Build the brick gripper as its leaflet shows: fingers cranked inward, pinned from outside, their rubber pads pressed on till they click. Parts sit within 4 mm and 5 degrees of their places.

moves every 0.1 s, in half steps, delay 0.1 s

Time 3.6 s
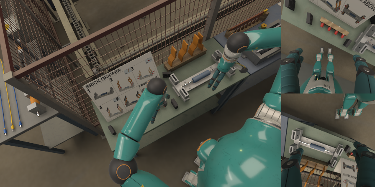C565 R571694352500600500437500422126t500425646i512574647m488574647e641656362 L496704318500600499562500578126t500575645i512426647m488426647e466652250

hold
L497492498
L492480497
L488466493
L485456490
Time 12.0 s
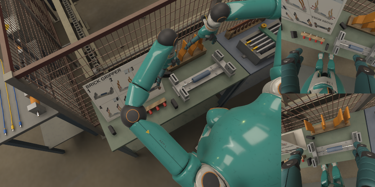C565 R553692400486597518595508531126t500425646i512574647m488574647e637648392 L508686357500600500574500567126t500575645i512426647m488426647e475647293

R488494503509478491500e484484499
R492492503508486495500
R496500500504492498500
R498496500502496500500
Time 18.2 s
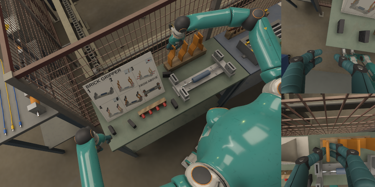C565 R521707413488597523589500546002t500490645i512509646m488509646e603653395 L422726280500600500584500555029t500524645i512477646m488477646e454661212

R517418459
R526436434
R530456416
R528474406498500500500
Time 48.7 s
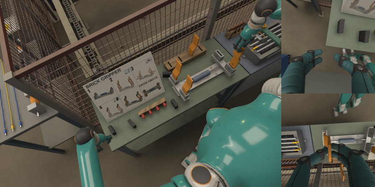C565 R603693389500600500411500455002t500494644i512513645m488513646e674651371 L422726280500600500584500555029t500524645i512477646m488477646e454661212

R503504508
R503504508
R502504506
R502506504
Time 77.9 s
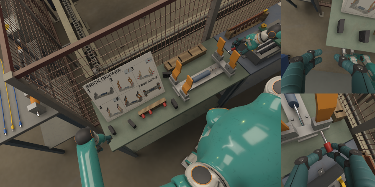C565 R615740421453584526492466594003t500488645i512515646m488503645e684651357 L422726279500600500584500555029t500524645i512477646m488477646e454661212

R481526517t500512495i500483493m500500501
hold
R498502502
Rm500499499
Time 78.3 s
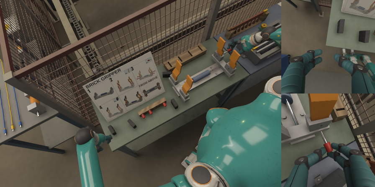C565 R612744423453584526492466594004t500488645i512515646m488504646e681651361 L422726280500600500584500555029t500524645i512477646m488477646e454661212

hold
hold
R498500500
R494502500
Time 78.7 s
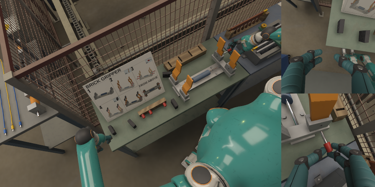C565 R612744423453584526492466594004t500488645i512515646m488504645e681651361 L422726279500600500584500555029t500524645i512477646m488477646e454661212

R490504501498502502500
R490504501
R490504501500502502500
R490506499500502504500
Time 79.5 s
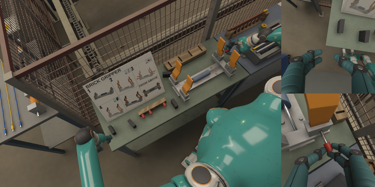C565 R608745422451583526495467594004t500488645i512515646m488504645e679652364 L422726279500600500584500555029t500524645i512477646m488477646e454661212

R490500495
R490500495
R490500495
R490500495
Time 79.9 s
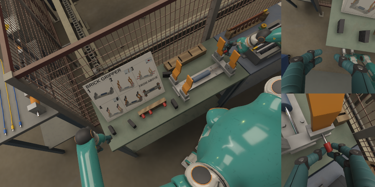C565 R606745421452583527494467594004t500488645i512515646m488504646e679651365 L422726279500600500584500555029t500524645i512477646m488477646e454661212

R490500495
R490500495
R490500497
R490498497
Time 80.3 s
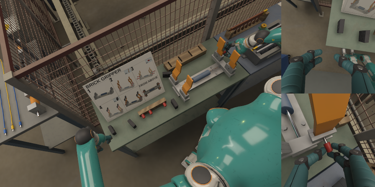C565 R603745420452583526494467594004t500488645i512515646m488504646e678651366 L422726279500600500584500555029t500524645i512477646m488477646e454661212

R490498495
R492500495
R490500495
R490500495
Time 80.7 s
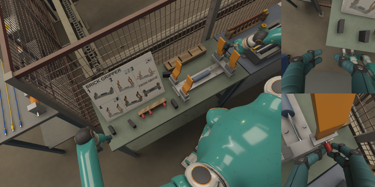C565 R601745419452583527495467594004t500488645i512515646m488504646e677651367 L422726279500600500584500555029t500524645i512477646m488477646e454661212

R492500495
hold
Rt500514494i500482492m500498499
R496500498t500515493i500480491m500496498
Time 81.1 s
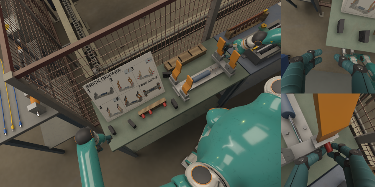C565 R601745419452583527495467594004t500488645i512515646m488504646e677651367 L422726280500600500584500555029t500524645i512477646m488477646e454661212

Rt500517492i500479490m500495497
R500500500
Rm500496498
hold
hold
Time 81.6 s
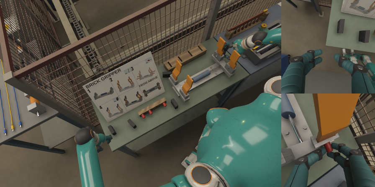C565 R601745419452583527495467594004t500488645i512515646m488503645e677651367 L422726279500600500584500555029t500524645i512477646m488477646e454661212

R500500500
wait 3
Rt500514494i500482492m500497499
Rt500505498i500493498m500499500
Rt500499500i500501500m500501500
Rt500498500i500502500m500502500
Rt500497500i500503500m500504500
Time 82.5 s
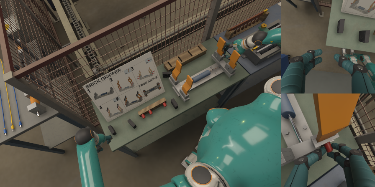C565 R601745419452583527495467594007t500486646i512517647m488504646e677651367 L422726279500600500584500555029t500524645i512477646m488477646e454661212

Rt500496500i500503500m500505500
Rt500494500i500506500m500514501
Ri500504500m500516501
Rt500497500i500501500m500511501
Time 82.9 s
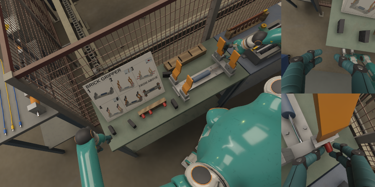C565 R601745419452583527495467594020t500481646i512521647m488515646e677651367 L422726279500600500584500555029t500524645i512477646m488477646e454661212

Ri500498500m500504500
hold
Ri500498500
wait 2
R510480495
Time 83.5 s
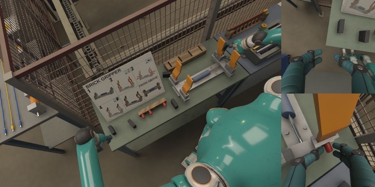C565 R601745419452583527495467594022t500480646i512519647m488519646e677651367 L422726279500600500584500555029t500524645i512477646m488477646e454661212

R517458489498502500500
R521432487498506500500
R517414489496510500500
R510400493494516498500
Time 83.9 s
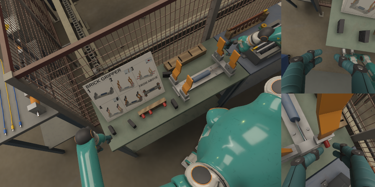C565 R605731416453584528499468595022t500480646i512519647m488519646e683648356 L422726279500600500584500555029t500524645i512477646m488477646e454661212

R502396500492520499500e518498463
R498394500492520501500e512502475
R496394500492520501500e507500485
R492394497492522501500e502496496
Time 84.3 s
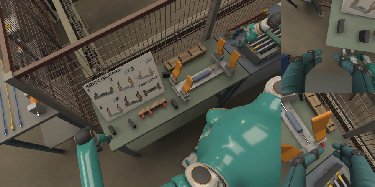C565 R605708416458586530513473595022t500480646i512519647m488519646e686648350 L422725279500600500584500555029t500524645i512477646m488477646e454661212

R483400489492522501500e495498508
R460412475492524501500
R439432460490526501500
R424460449490526503500
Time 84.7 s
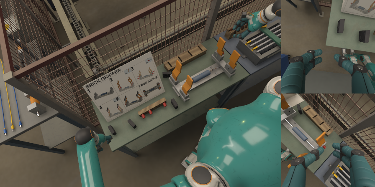C565 R600690412463587532528478593022t500480646i512519647m488519646e685647352 L422726279500600500584500555029t500524645i512477646m488477646e454661212

R414484442492522503500
R412496438492520503500
R412500438492522503500
R409502436492522503500
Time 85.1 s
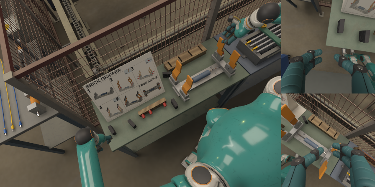C565 R579687397469589533547484587022t500480646i512519647m488519646e672647371 L422726279500600500584500555029t500524645i512477646m488477646e454661212

R409500436492520503500
R410500438490520503500e381508584
R412502438492520505500e372494565
R411500436492522505500
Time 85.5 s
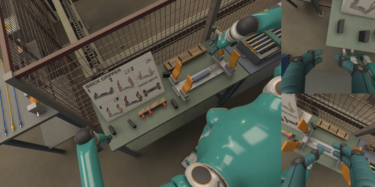C565 R560686384472590533560489580022t500480646i512519647m488519646e646648389 L422726280500600500584500555029t500524645i512477646m488477646e454661212

R413502436492522503500
R411502436492520503500
R412506438494520504500
R414514438494522504500
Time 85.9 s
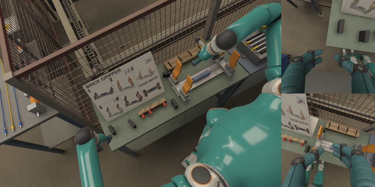C565 R541687370475591533572494569022t500480646i512519647m488519646e615647395 L422726280500600500584500555029t500524645i512477646m488477646e454661212

R416524438494522504500e381494486
R420538443494522504500
R424550445494522506500
R430562449494520506500
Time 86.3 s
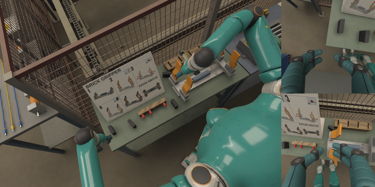C565 R523695356478591534583499556022t500480646i512519647m488519646e589648390 L422726279500600500584500555029t500524645i512477646m488477646e454661212

R435568452494520506500
R435572454496520506500
R435572452496520506500
R437570452496520506500
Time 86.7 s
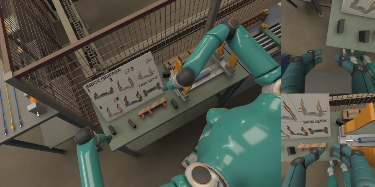C565 R510708347479592534590504544022t500480646i512519647m488519646e575654385 L422726279500600500584500555029t500524645i512477646m488477646e454661212

R437570454496520506500
R437572454496520506500
R437572454496520506500
R437570454497520508500
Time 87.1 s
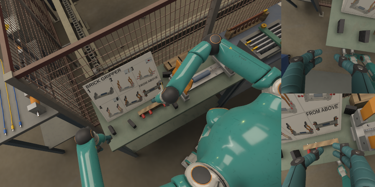C565 R495726335481592535596509527022t500480646i512519647m488519646e555666371 L422726279500600500584500555029t500524645i512477646m488477646e454661212

R437570454497520508500
R441568458499518508500
R449564463498516506500
R468556478498510504500
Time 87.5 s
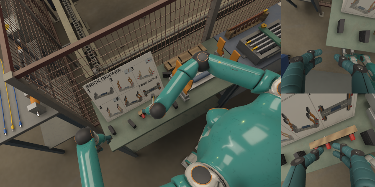C565 R482741326482592536598514513022t500480646i512519647m488519646e545676358 L422726279500600500584500555029t500524645i512477646m488477646e454661212

R487544491
R498524498
R500508500
hold
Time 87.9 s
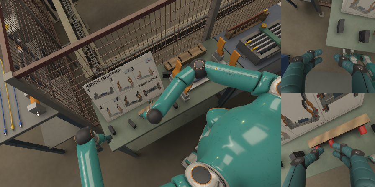C565 R480747325482592536598515511022t500480646i512519647m488519646e544680355 L422726280500600500584500555029t500524645i512477646m488477646e454661212

hold
hold
R504516506
R507532512
R507536514
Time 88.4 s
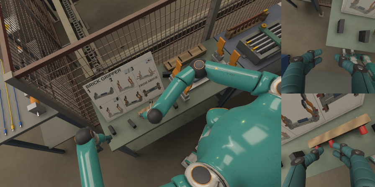C565 R481750325481592536598515512022t500480646i512519647m488519646e545682356 L422726279500600500584500555029t500524645i512477646m488477646e454661212

R507532512t500504500i500496500m500497500
R504522506502500500500t500505500i500495500m500496500
R502510502t500505500i500495500
R500502500t500505500i500495500m500496500
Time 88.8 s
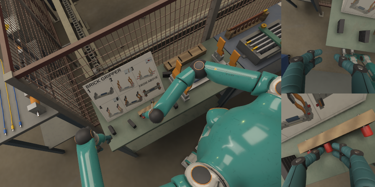C565 R482755327482591536598515512016t500483646i512516647m488517646e546684357 L422726279500600500584500555029t500524645i512477646m488477646e454661212

Rt500501500i500499500m500496500
Rm500496501
Rm500496500
Rm500495500
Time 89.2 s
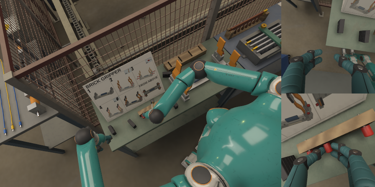C565 R482755327482591536598515512013t500484646i512515647m488513646e546684357 L422726279500600500584500555029t500524645i512477646m488477646e454661212

Rm500494500
hold
Rm500494500
Rt500506498i500495498m500497498
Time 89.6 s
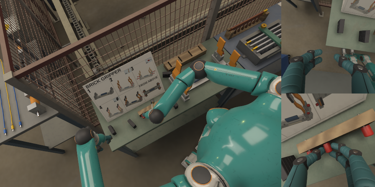C565 R482755327482591536598515512011t500484646i512515647m488508647e546684357 L422726279500600500584500555029t500524645i512477646m488477646e454661212

Rt500513495i500489496m500493496
Rt500520491i500484494m500489494
Rt500514494i500488496m500493497
Ri500487495m500495498
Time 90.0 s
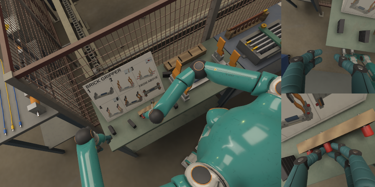C565 R482756327482591536598515512004t500487645i512515647m488504645e546684357 L422726279500600500584500555029t500524645i512477646m488477646e454661212

Ri500486495m500497499
hold
R502500498
R509500485
R516500469500498500500
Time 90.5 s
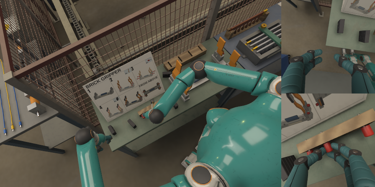C565 R482756327482591536598515512005t500487645i512515647m488504645e545684357 L422726279500600500584500555029t500524645i512477646m488477646e454661212

R519498461
R519496461
R526488464
R536476468
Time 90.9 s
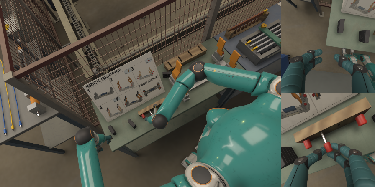C565 R486755320481591536598515513005t500487645i512515647m488504645e544685355 L422726279500600500584500555029t500524645i512477646m488477646e454661212

R550456469
R564440468
R570432467498500498500t500513494i500484493
R574432467t500515493i500483493m500496498e503444508
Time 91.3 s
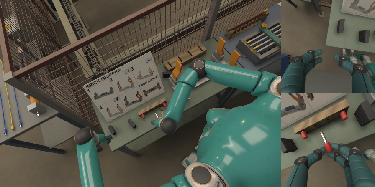C565 R497746313480591536598516513005t500487645i512515647m488504645e545680356 L422726279500600500584500555029t500524645i512477646m488477646e454661212

R578436475t500517492i500481492m500494498e504424506
R581444484500506498500t500518491m500494497e506418504
R574460497500528496500i500480491e506424496
R567474510499552492500e505444492
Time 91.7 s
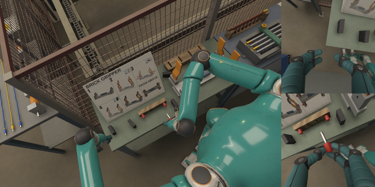C565 R516732308482591536598516509004t500488645i512515647m488503645e546662358 L422726279500600500584500555029t500524645i512477646m488477646e454661212

R565482518499566490500e508466501
R566490526499572490500e515466513
R566496534497574490500e524476528
R567498538497574490500e533492546
